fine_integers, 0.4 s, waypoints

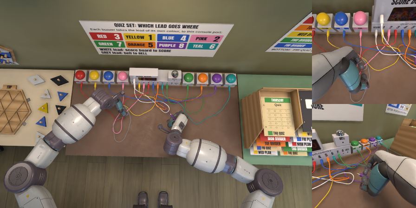R 731 -111 90, 34 26 -90, 62 -78 0, 0, tips 25 44 133, 28 68 136, 9 56 78. L 757 185 98, -49 -45 -75, -66 -36 65, 10, tips 24 -36 133, 26 -80 135, 9 -55 93. Base. Camera 558 -4 1236, 22 0 -98, 2 -100 1
73110,-11127,8966,-27688,-9693,-6230,0,2524,4382,13325,2753,6835,13615,903,5599,7848,75661,18501,9769,21299,-11776,-2889,1037,2428,-3643,13300,2596,-7978,13517,878,-5462,9256,0,0,0

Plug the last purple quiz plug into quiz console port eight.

76235,-12706,8926,-28571,-6213,-6262,0,2769,6231,12320,3095,5086,12423,904,5601,7879,75710,18488,9858,21304,-11779,-2881,1092,2401,-3557,13305,2546,-7997,13574,878,-5463,9267,-4,0,0
